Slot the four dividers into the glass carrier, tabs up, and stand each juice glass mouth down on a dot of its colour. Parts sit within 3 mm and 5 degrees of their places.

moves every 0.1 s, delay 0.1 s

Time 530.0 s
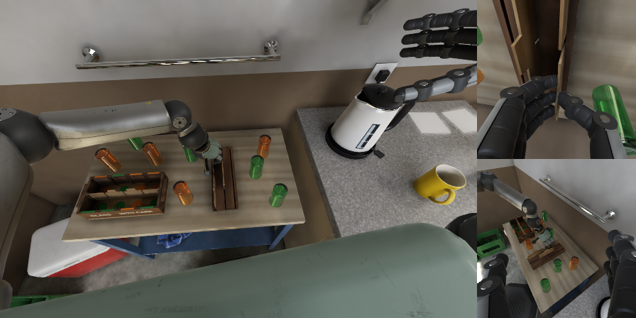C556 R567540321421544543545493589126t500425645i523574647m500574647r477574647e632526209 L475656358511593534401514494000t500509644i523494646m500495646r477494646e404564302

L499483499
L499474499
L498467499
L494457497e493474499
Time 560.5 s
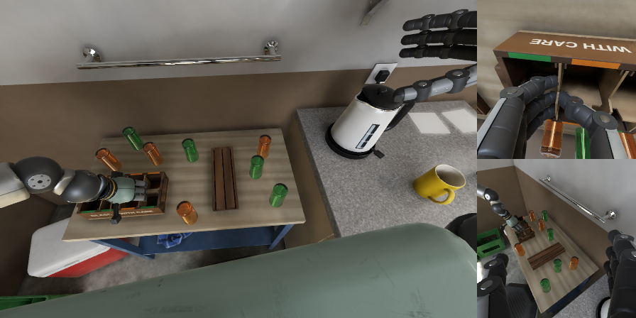C556 R567541322421544543545493589126t500425645i523574647m500574647r477574647e633526210 L414656320510593535401513496000t500509644i523495646m500495647r477495646e358557246

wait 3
L501500499t500484492i500508497m500512495r500508497
Lt500495498i500502499m500504499r500502499
Lt500501500i500499500m500499500r500499500
L500501499
Li500499500m500499500r500499500
Lt500500499i500499500m500499500r500499500
Lt500503500i500497500m500497500r500497500
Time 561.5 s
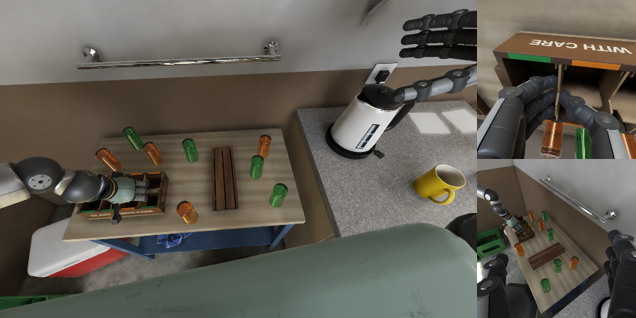C556 R567541322421544543545493589126t500425645i523574647m500574647r477574647e633526210 L414657319510593535401513496001t500512645i523493646m500493647r477493646e358557246

Lt500505500i500494500m500493499r500494500
Lt500506500i500494500
Lt500503500m500495500
L500493499t500503500i500496500m500496500r500497500
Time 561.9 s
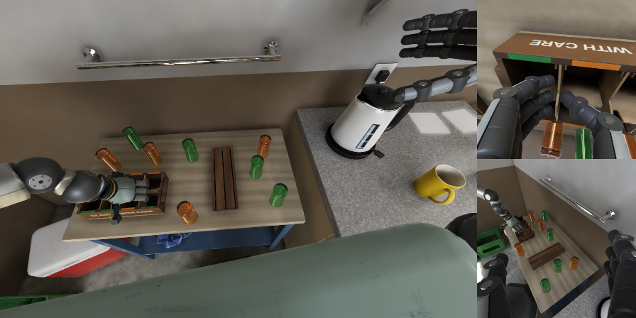C556 R567541322421544543545493589126t500425645i523574647m500574647r477574647e633526210 L414657319510593535401513496012t500517644i523487646m500487646r477487646e358558246

L500483499t500505500i500494500m500494500r500494500
L500472500t500508500i500491500m500492500r500491500
L499464500t500511500i500489500m500490500r500489500
L492464507500502500500t500512500i500488500m500489500r500488500
